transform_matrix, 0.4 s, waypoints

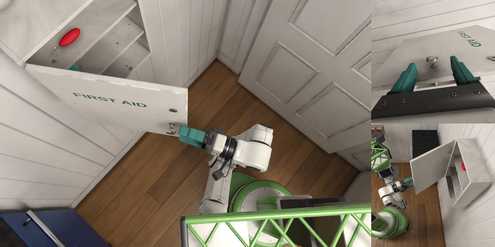R 390 -299 1436, 93 -37 0, 0 0 100, 74. Camera 393 -108 2309, -1 -25 -97, -100 6 0
matrix: 0.370 -0.003 0.929 0.390 0.929 0.002 -0.370 -0.299 0.000 1.000 0.003 1.436; gripper: 0.074

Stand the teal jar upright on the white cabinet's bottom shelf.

matrix: 0.288 -0.021 0.957 0.343 0.958 0.002 -0.288 -0.338 0.004 1.000 0.021 1.439; gripper: 0.073
